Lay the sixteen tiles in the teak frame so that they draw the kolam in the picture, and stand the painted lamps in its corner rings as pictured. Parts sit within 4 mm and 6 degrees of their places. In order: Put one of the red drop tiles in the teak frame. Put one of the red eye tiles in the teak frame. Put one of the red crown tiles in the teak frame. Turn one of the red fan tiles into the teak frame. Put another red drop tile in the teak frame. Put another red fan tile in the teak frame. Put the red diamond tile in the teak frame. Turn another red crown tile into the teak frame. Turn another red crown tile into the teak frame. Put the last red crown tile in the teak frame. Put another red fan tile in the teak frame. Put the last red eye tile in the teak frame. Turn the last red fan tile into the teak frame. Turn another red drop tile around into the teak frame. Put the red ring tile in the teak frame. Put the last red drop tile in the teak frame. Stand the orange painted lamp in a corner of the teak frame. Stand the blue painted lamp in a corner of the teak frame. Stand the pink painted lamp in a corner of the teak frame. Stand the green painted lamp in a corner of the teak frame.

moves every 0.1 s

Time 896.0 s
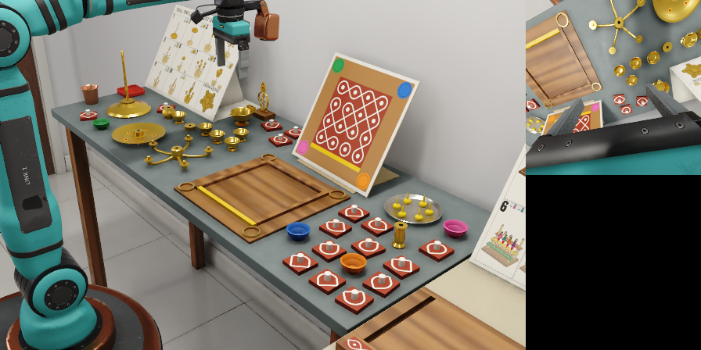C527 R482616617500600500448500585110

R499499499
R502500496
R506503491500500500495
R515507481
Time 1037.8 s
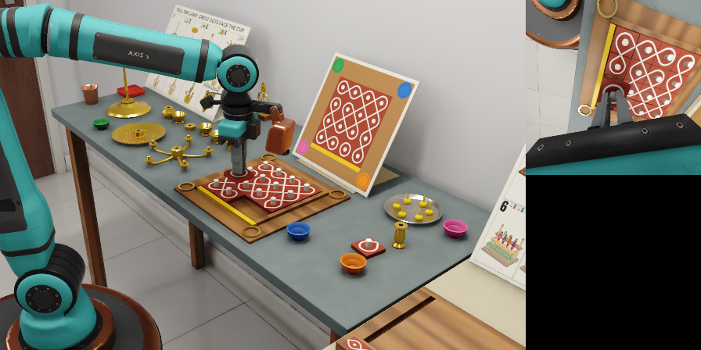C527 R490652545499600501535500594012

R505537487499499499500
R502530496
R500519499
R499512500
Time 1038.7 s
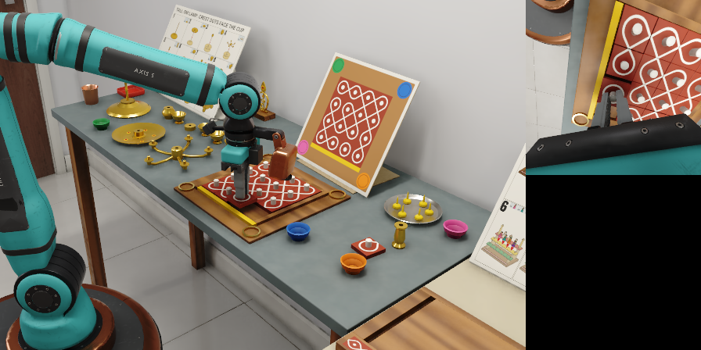C527 R491663543500600500534500594012

hold
hold
hold
R499499501
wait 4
R499501500
R499503500
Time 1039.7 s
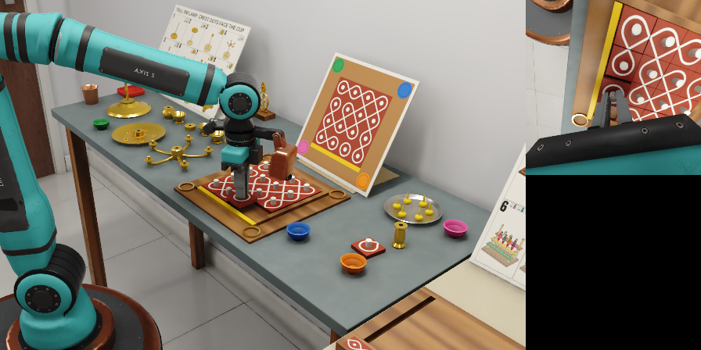C527 R491664543500600500534500594012

R498504501
R498504501
R498504502
R499504502
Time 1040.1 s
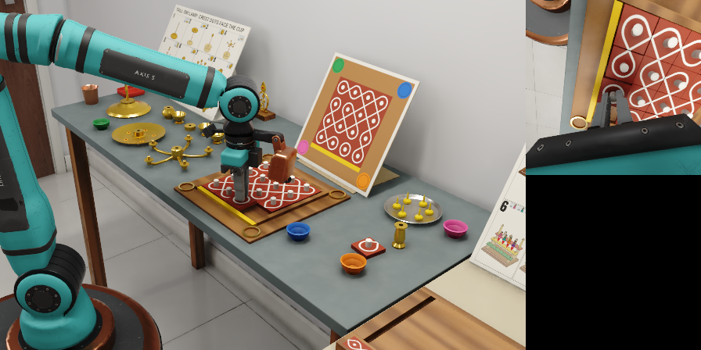C527 R491666544500600500534500594012

R499505501
R499504501
R499503500
hold
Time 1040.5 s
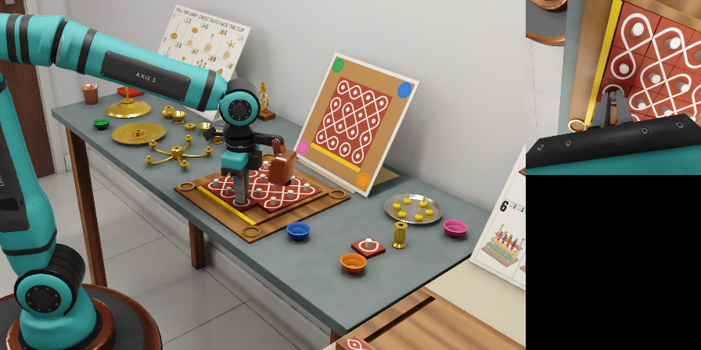C527 R491667544500600500534500594012

hold
R499500500500500500520
hold
hold
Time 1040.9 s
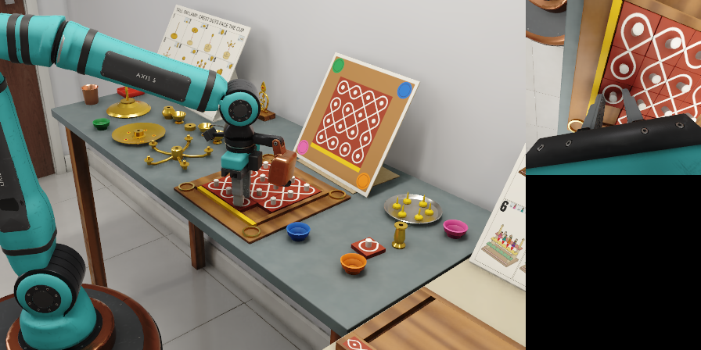C527 R491668544500600500534500594032

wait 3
R499491500500498500500
R501482499500496500500
R509474494500491500500
R520473487500487500500
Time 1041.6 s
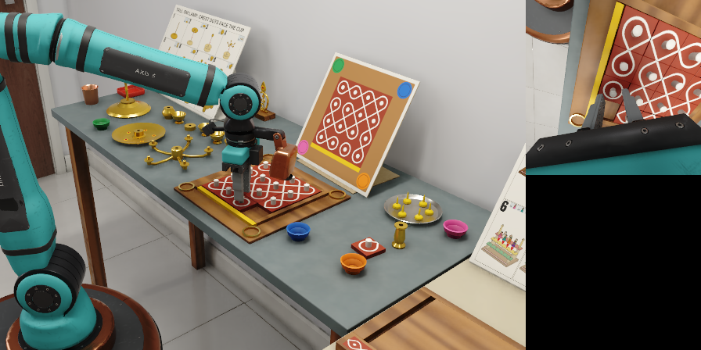C527 R492663544500600500530500595032

R538479476500481500500
R553486466500477500500
R564494460500475500500
R567498457500474500500
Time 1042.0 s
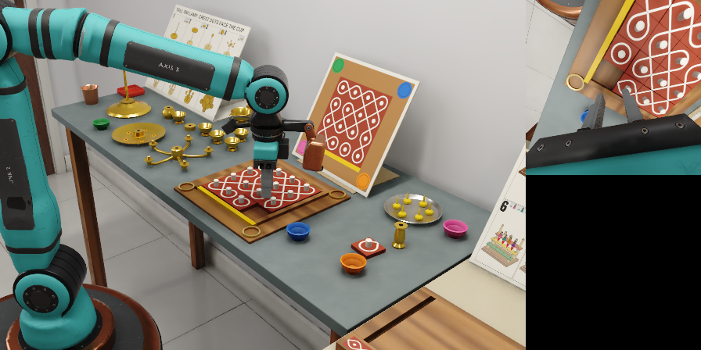C527 R508657534500600500505500600032

R567499457500474500500
R567499457500474499500
R567499457500474499500
R566499458499475499500
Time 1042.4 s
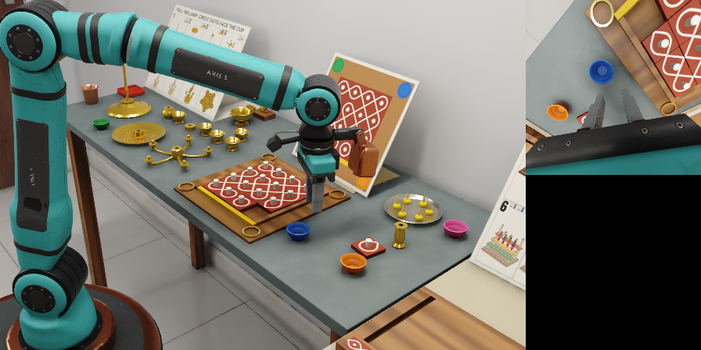C527 R533657519500600501473499596032

R562501460499478499500
R555503465499481499500
R542507474500487499500
R528509482500491500500
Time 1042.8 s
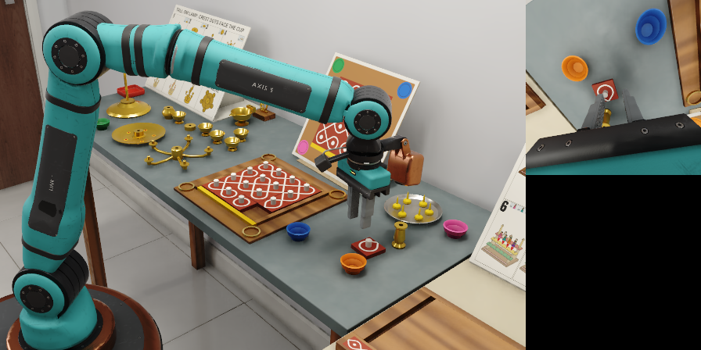C527 R553659506500600500450500587032

R514510491
R505509496
R500506500
R499503501
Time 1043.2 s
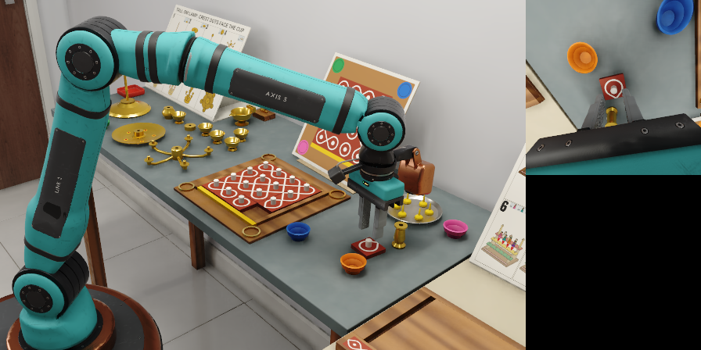C527 R557662504499600500447499585032

hold
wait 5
R498498500
hold
hold
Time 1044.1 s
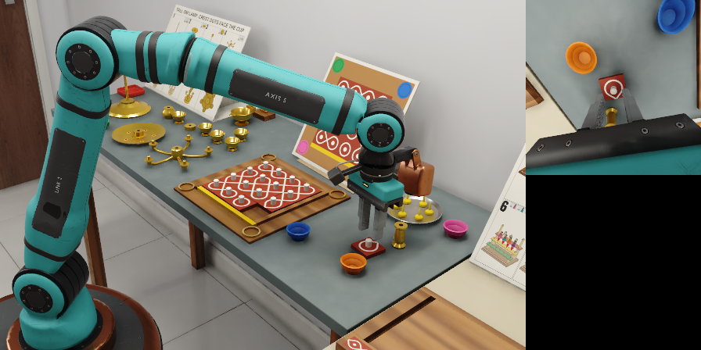C527 R557663504500600500447500585032

R498502501
R498506501
R498511501
R498514501
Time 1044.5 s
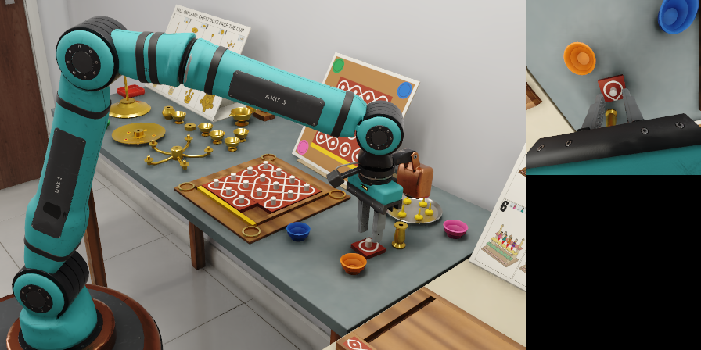C527 R557665504500600500447500585032

R498513500
R499509500
R499504500
hold
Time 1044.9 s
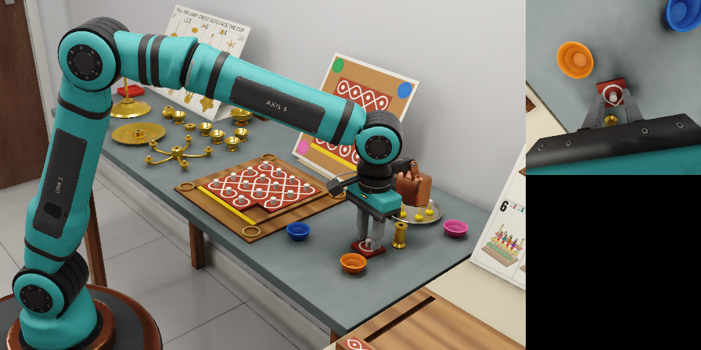C527 R557669504500600500447500585032

hold
R498498500500500499468
hold
hold
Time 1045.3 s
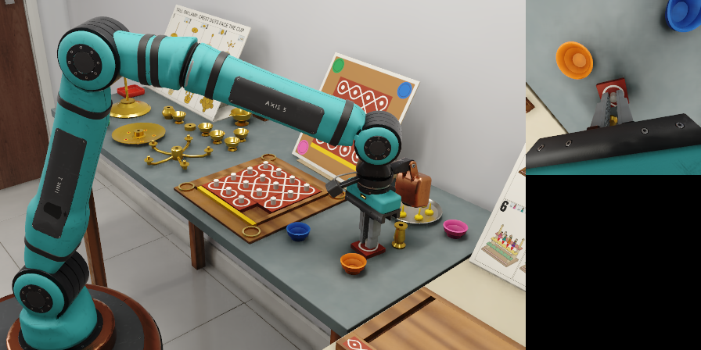C527 R557669504500600500447500585012

R499499501
hold
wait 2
R499492500
R498484501500499500500
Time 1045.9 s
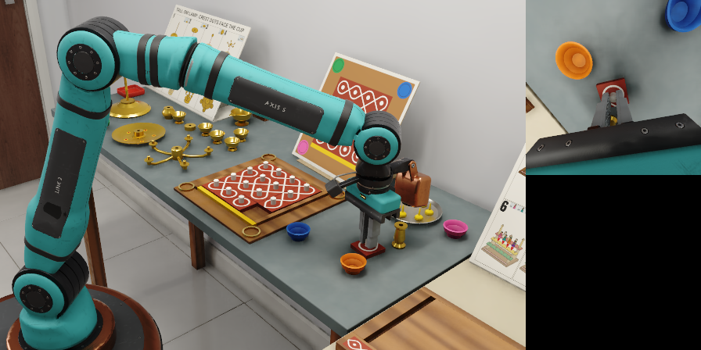C527 R557669504500600500447500585011

R493473503
R484468508500498500500
R467470517500497500500
R452478525500497500500
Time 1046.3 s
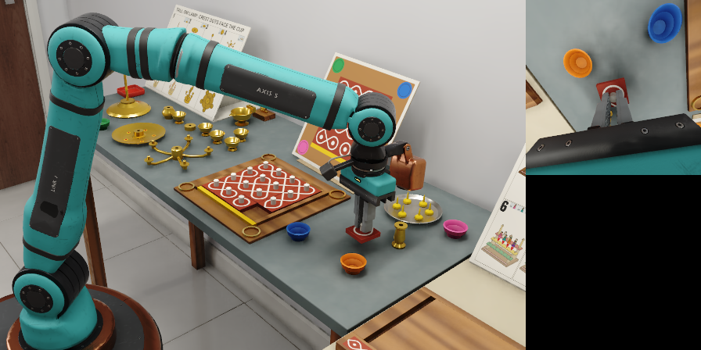C527 R552660507500600500445500584011

R440487531500497500500
R436493534500497500500
R434498535500496501500
R433499535500496501500
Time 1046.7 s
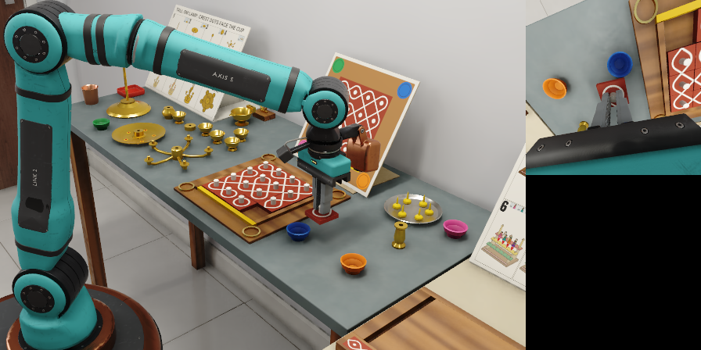C527 R531657518501600500442500581012

R433499534500497501500
R435500534500497500500
R442503530501497500500
R452507525501497500500
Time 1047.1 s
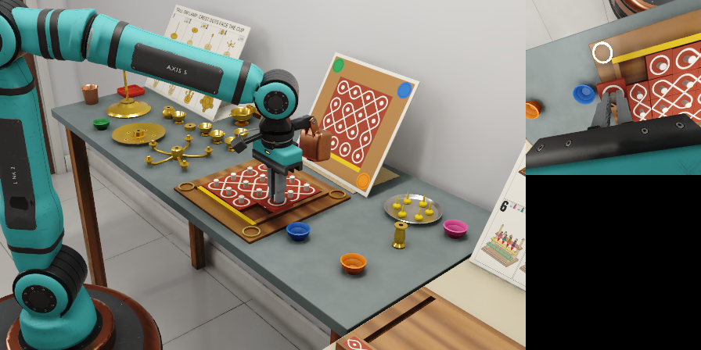C527 R508657529501600499439501579012

R467510518
R479513511
R490512505
R496509502
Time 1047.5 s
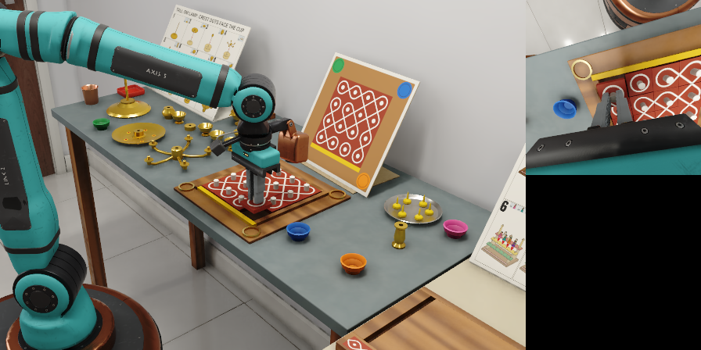C527 R499662534500600500438500578012

R498505501
R499502500
hold
hold
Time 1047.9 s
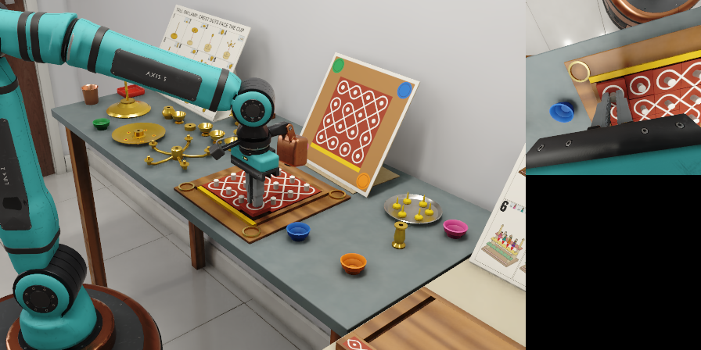C527 R499664534500600500438500578011

R499499500
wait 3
R499499500
R499501500500499500500
R499502500500498500500
R499503500
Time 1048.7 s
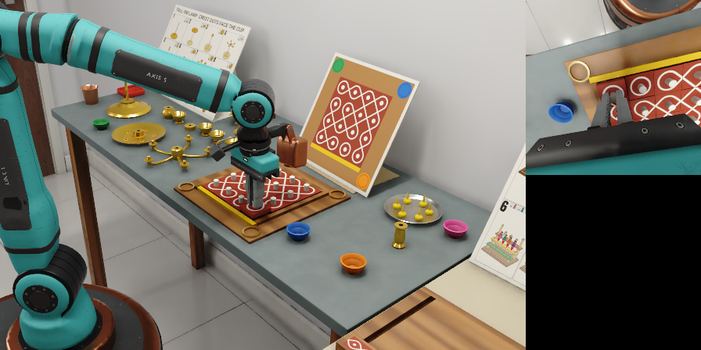C527 R499664534500600500436500577011

R499503501
R499504501
R499505501
R499505501
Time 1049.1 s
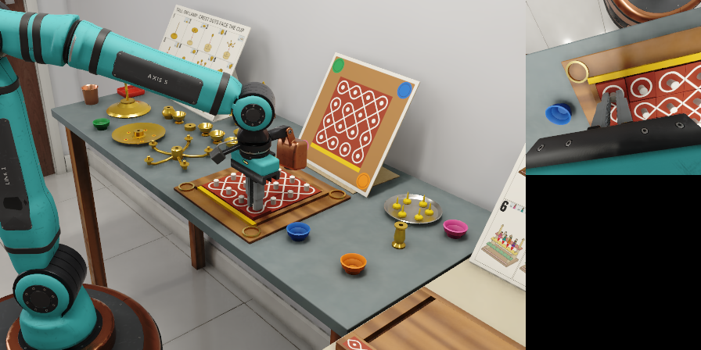C527 R499666534500600500436500577011

R499505501
hold
R499501500
hold
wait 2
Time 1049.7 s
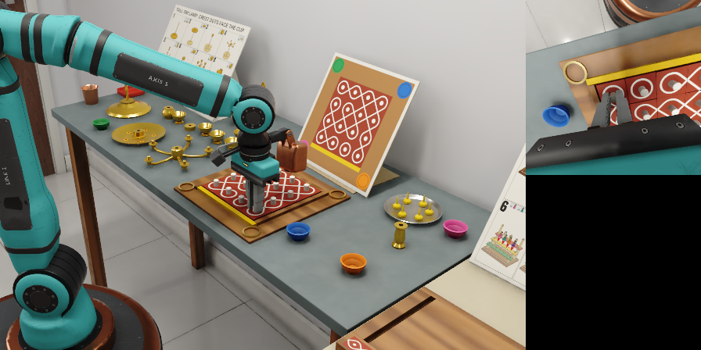C527 R499667534500600500436500577011

R499500500500500500521
hold
hold
hold
R499498500
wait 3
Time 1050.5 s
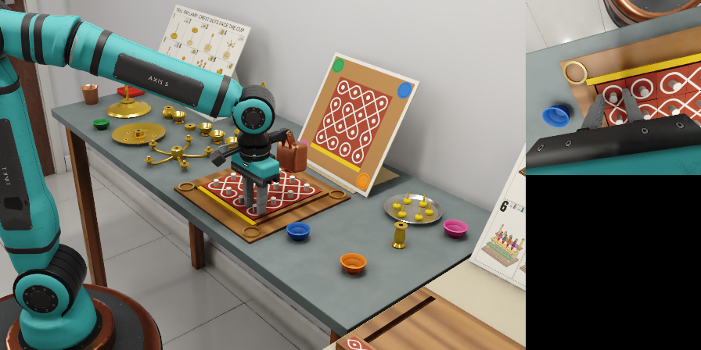C527 R499668534500600500436500577032

R499492500500502500500
R500485499500505500505
R505476494500509500500
R513474486500514500508
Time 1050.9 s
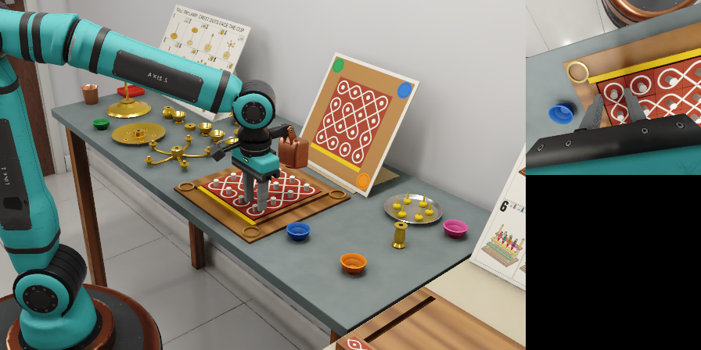C527 R499664534500600500440500580037

R527477472500519500500
R539484460500523500507
R547492451499525500500
R551496448499527500507
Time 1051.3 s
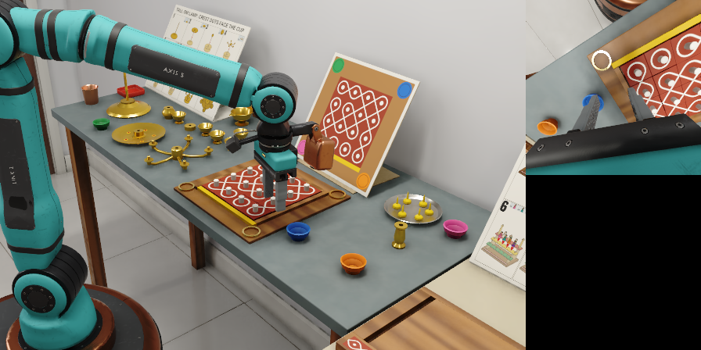C527 R511657522500600501463499593051

R551499447499527500500
R552499447500527499507
R551500447499526499500
R550500448499526499504
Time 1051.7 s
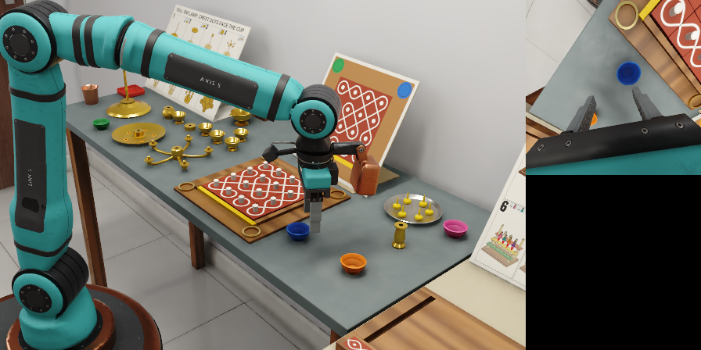C527 R530657504500600501495499600065

R545502453499523500500
R539505460499519500500
R528509472499514500500
R517512482499509499500
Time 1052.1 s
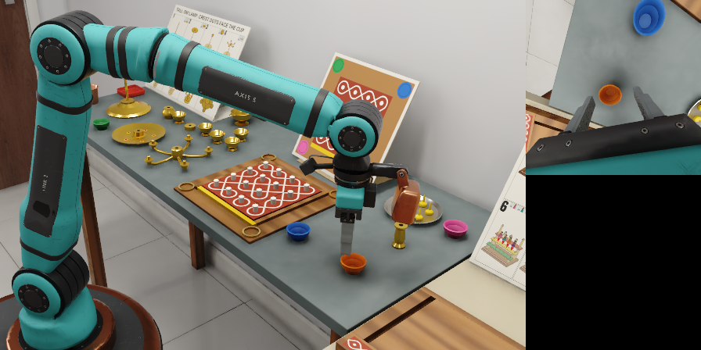C527 R545659489499600500520500598069

R507511492
R502508497
R500505500
R499503500500500500500
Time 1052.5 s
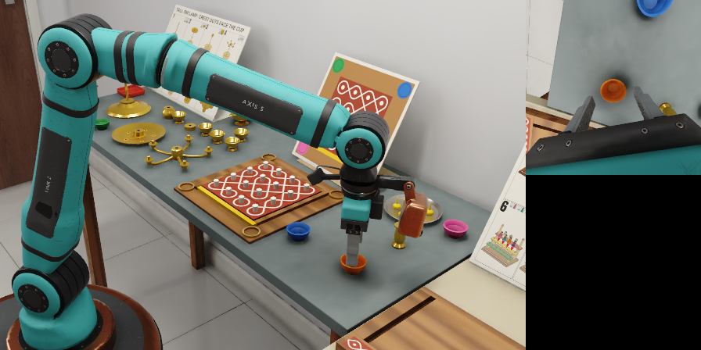C527 R547663487500600500523500597069

hold
hold
hold
R499501501
R499505501
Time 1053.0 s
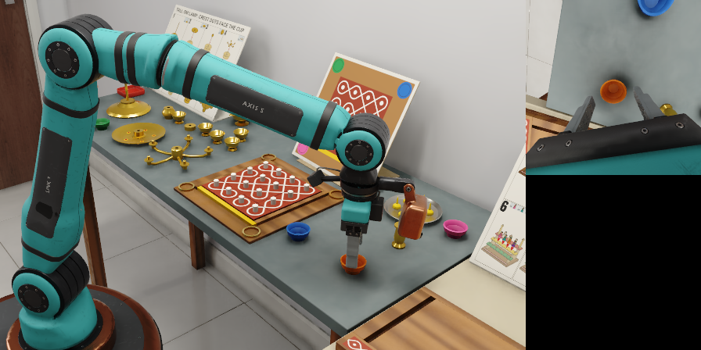C527 R547664487500600500524500597069

R499511501
R499514500
R498513500
R498509500
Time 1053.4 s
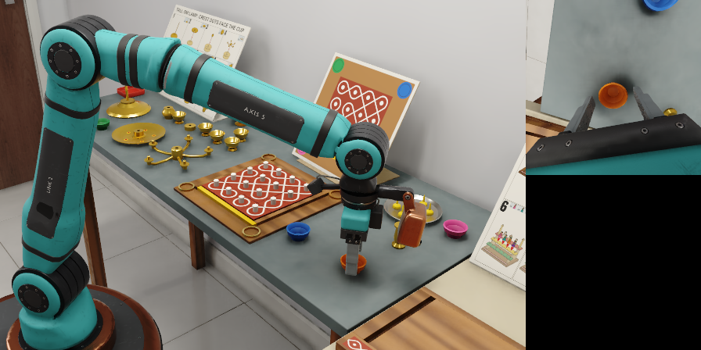C527 R547669487500600500524500597069

R499504500
hold
hold
R499498501500500500475
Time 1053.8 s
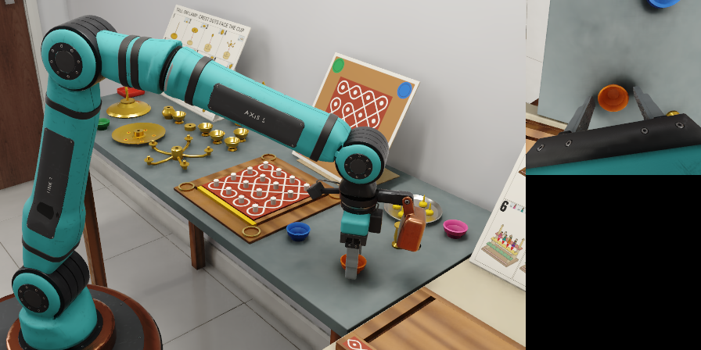C527 R547670487500600500524500597069

hold
hold
R498499500
hold
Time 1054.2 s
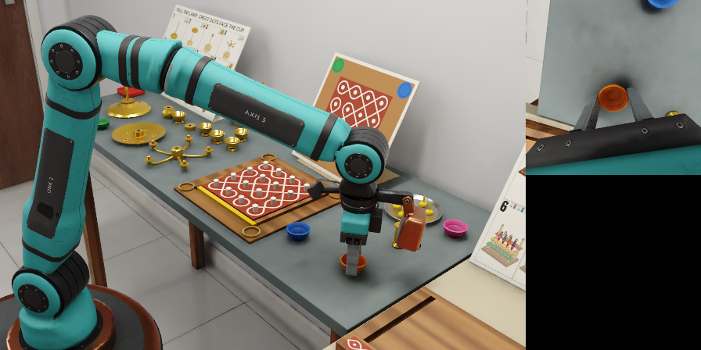C527 R547670487500600500524500597048

R498499500500500500494
R499499500
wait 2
R499491500
R498483501
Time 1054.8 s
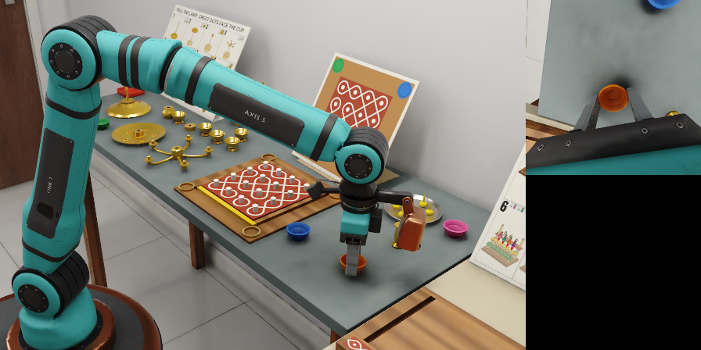C527 R547670487500600500524500597048

R491471505
R481466511
R464469521
R449478530
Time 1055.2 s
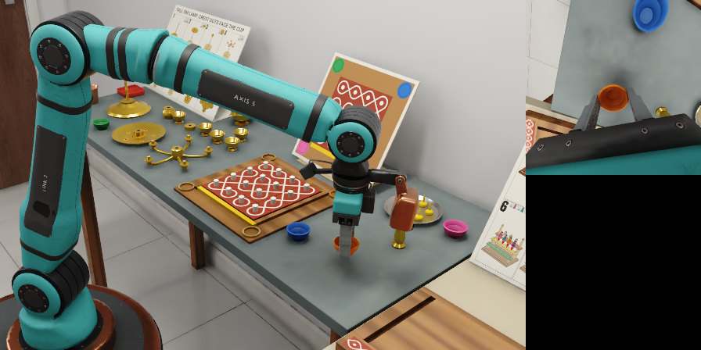C527 R542660490500600500524500597048

R438488537
R434494540
R433498540
R433500540
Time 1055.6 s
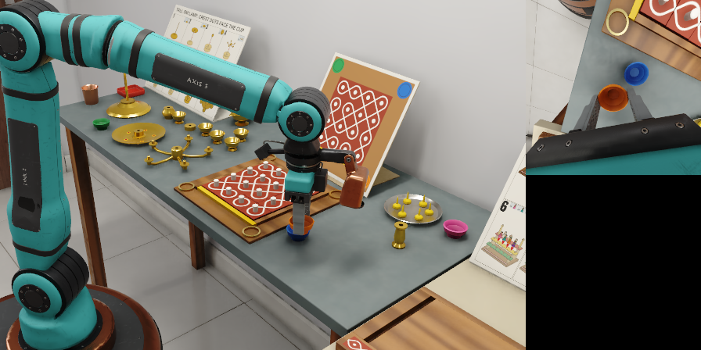C527 R520657503500600500524500597048

R438503536
R446506532
R461511523
R475514515
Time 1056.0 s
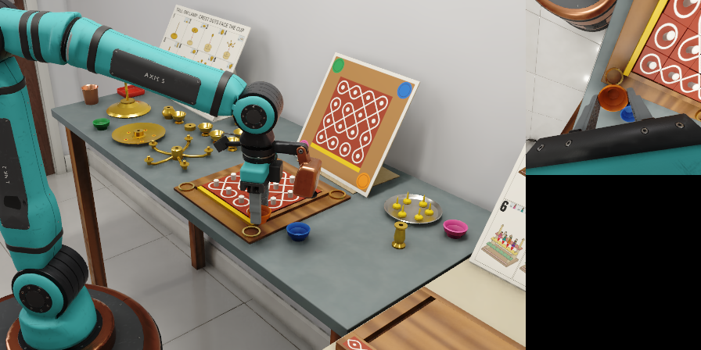C527 R500659514500600500524500597048

R488513507
R495510503
R498506501
R499503500
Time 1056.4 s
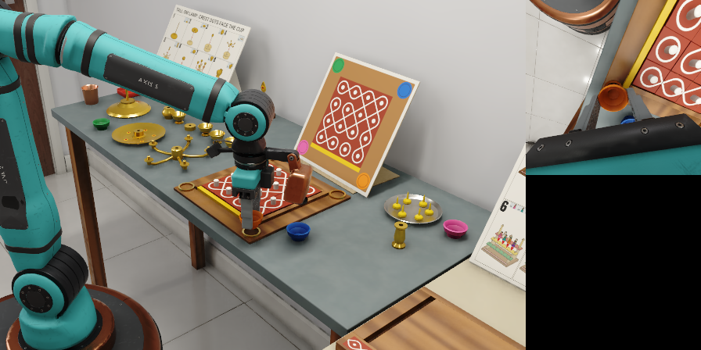C527 R497664516500600500524500597048

hold
hold
R499499500
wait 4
R499500500
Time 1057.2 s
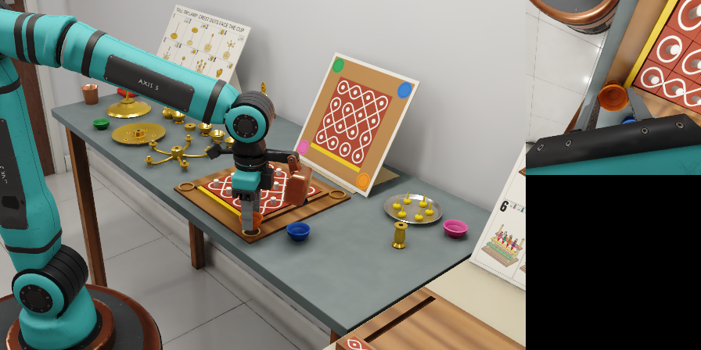C527 R497664516500600500524500597048

R499502500
R499503500
R499503500
R499504501
